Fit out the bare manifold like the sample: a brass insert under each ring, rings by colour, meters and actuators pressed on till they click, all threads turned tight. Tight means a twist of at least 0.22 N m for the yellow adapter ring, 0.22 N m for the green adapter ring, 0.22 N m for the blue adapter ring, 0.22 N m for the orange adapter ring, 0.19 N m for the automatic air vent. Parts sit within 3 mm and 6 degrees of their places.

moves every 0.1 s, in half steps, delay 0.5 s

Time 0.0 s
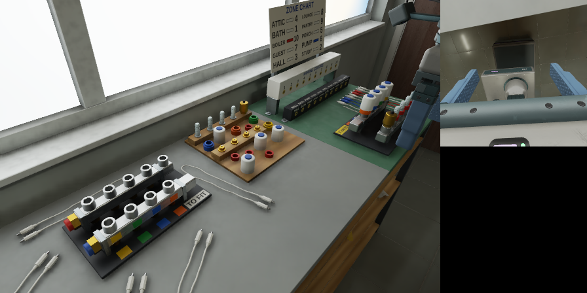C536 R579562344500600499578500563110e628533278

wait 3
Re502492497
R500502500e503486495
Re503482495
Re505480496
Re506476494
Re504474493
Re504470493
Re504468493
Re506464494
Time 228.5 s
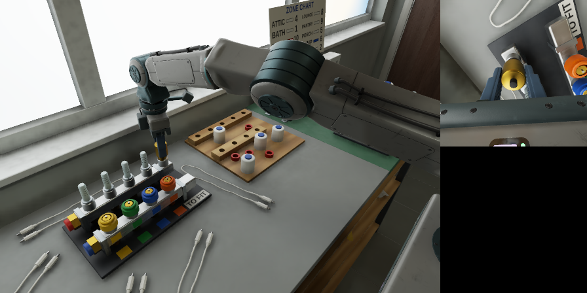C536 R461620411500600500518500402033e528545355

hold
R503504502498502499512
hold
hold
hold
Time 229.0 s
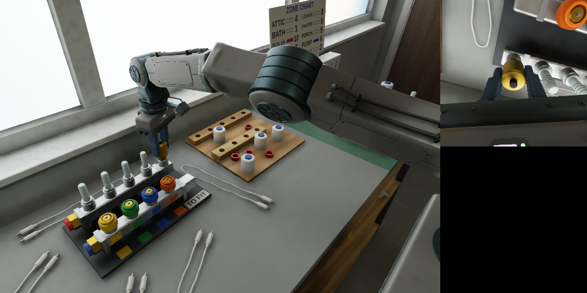C536 R461620411500600500461500408033e527546354

R501500498499492502500
R500500497500456500500
R500498497502416501500e498496496
R498498499502398501500
R500500500500394500500
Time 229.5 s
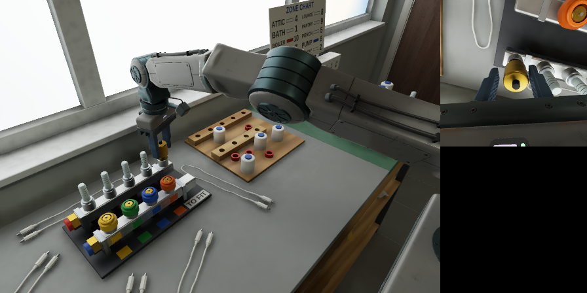C536 R462620412501600500460500409045e527547355

R502500504500394500500
R503500502500394500500
R501498498500394500500
R500500500500394500500
R499500502500394500500
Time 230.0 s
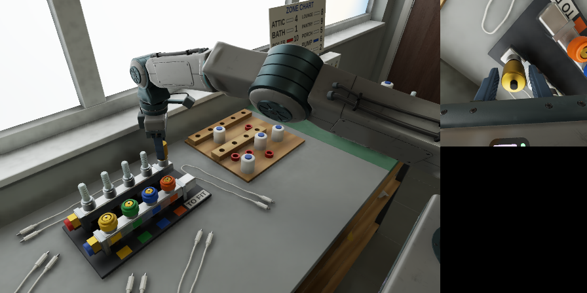C536 R461620411500600500529500404045e528546355

R500500500500392500500
R500498500500392500500
R500500500500394500500
R500500500500394500500
R500500500500394500500
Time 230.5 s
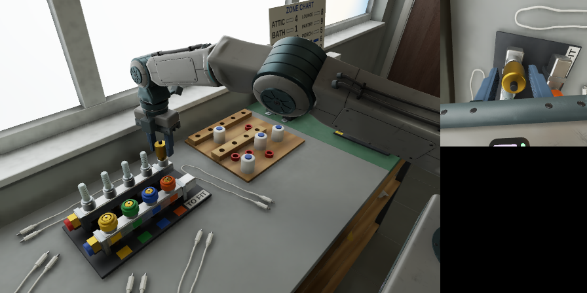C536 R462620411500600500596500471045e529544358

R500498500500394500500
R500498500500394500500e503496502
R500500500502394501500
R500500500502394501500
R502500501500394500500
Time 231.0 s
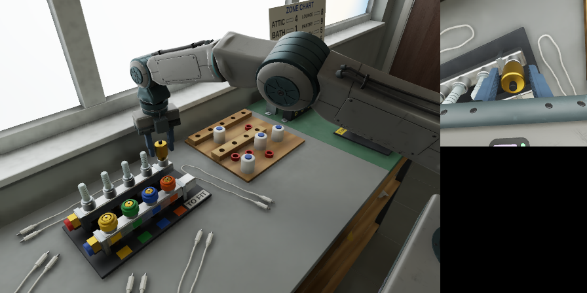C536 R462620411500600500577500564045e531543360

R502500501500394500500
R501500498500394500500
R500500500500400500500
R500500500500438500500
R500500500500478500500
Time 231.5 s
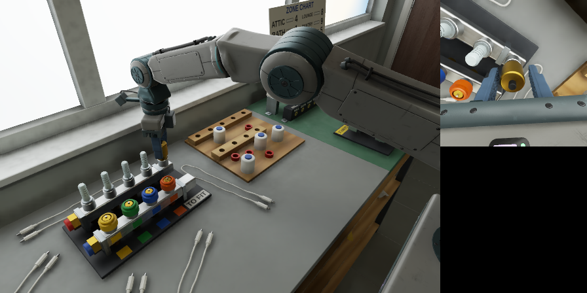C536 R462620411500600501500499600045e532541362

hold
hold
R500500500500500500483
R500500500
hold
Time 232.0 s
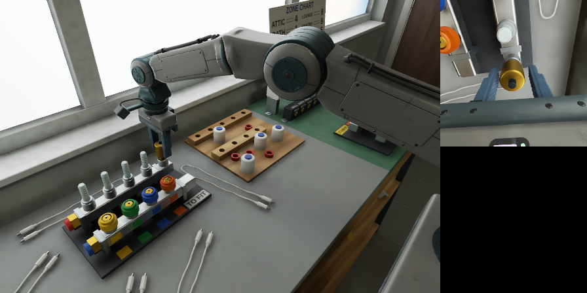C536 R462620411500600500430500571045e534541365

hold
R499500502502508501500
R499500502502544501493
R499500502500584500504
R499500502500602500500
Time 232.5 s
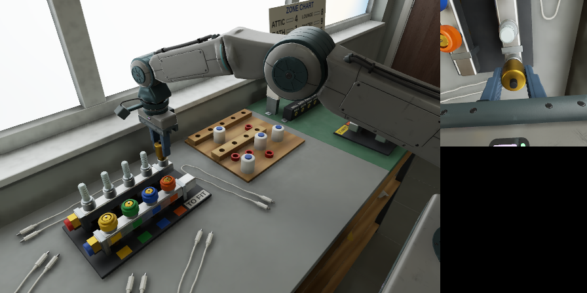C536 R462620411500600499430500571033e534541365

R498500503500606500500
R498500503500608500500
R498500503500608500500
R498500503500608500500
R498500503500608500500
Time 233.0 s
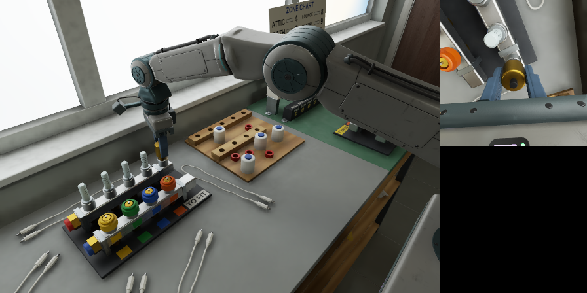C536 R462620411500600500473500596033e533541363

R498500503500608500500
R499500504498608499500
R499500504498606499500e493514489
R499500504500606500500
R499500504500608500500
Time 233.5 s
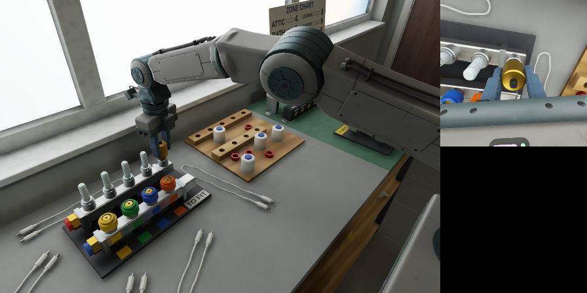C536 R462620411500600500565500576033e531541360

R501500506500608500500
R501500506500608500500
R501500506500608500500
R502500504500608500500
R502500504500608500500
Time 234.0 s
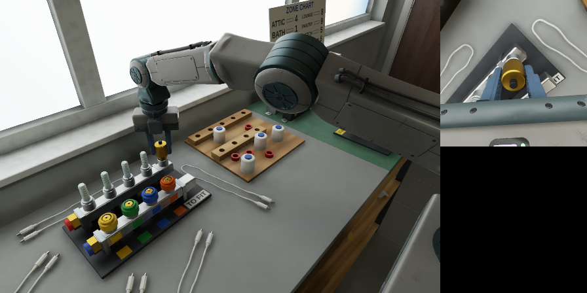C536 R462620411500600500599500488033e529543358

R502500504500608500500
R502500504498608499500
R503500502498608499500
R503500502500600500500e493508489
R503500502500564500500
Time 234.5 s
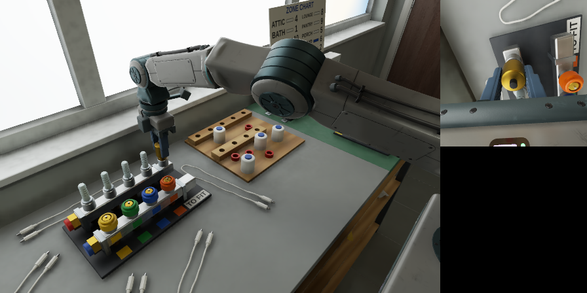C536 R461620411500600500545500411033e528545356

hold
hold
hold
R503500502500502500512
hold
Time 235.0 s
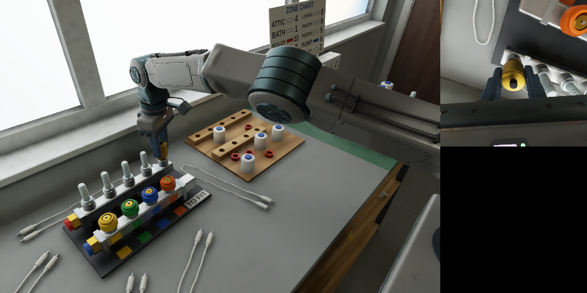C536 R461620411500600500464500407033e527546354

hold
hold
R500500500499476502500
R500500500500434500500
R500498500500404500500
R500498500500394500500
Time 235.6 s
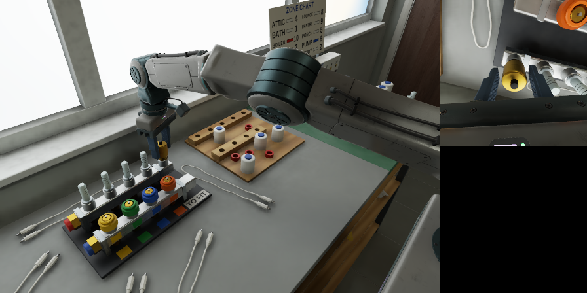C536 R462620412500600500460500409045e527547354

R502498501500394500500
R501500498500394500500
R500500500500394500500
R500500500500394500500
R500498500500394500500
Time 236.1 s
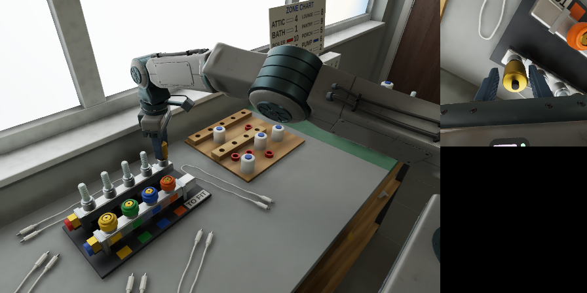C536 R462620411500600500500500400045e527546355

R500498500500394500500
R500500500500394500500e506494502
R500500500500394500500
R501500498500392500500
R500500500500394500500
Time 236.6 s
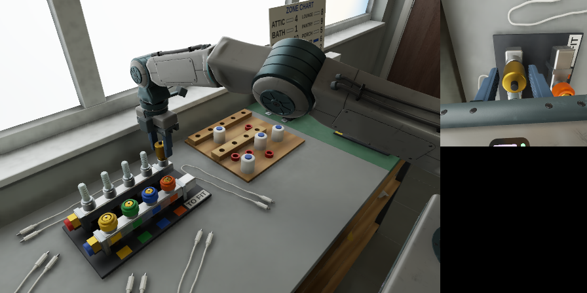C536 R462620411500600500588500453045e529544358

R500500500500394500500
R500500500500394500500
R500498500500394500500
R502498501500394500500
R502500501502394501500
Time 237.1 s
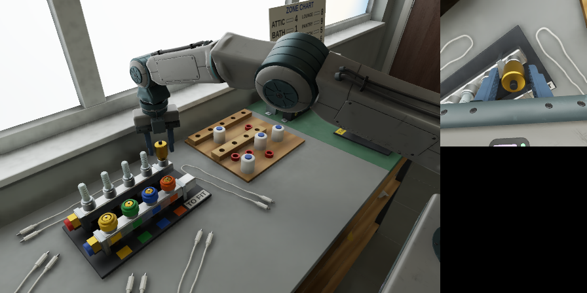C536 R462620411500600500588500548045e531542360

R500500500500394500500
R500500500500394500500e503502505
R499500502500394500500
R500500500500416500500
R500500500500458500500
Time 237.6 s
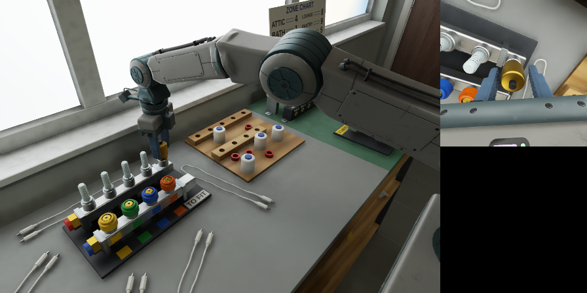C536 R462620411500600500510500600045e533541363

hold
hold
hold
R502500501500500500483
hold
